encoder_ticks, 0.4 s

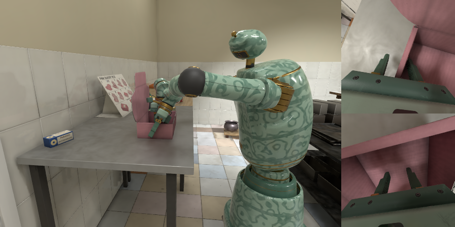R joints 105 17 -85 83 -128 107 122, 587 -38 816, 3 9 -100, -100 -1 -3, 45. L joints 121 24 -109 105 -147 108 54, 601 143 829, 44 32 -84, 16 -95 -28, 48. Torso joints 150. Base. Camera 429 941 1131, 10 -96 -25, -99 -11 0
3240,2242,1080,2997,595,3266,3432,45,3425,2317,803,3240,381,3271,2662,48,150,0,0,2048

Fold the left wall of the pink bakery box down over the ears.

3229,2243,1075,3001,587,3255,3438,46,3413,2313,779,3238,352,3271,2684,46,147,0,0,2048
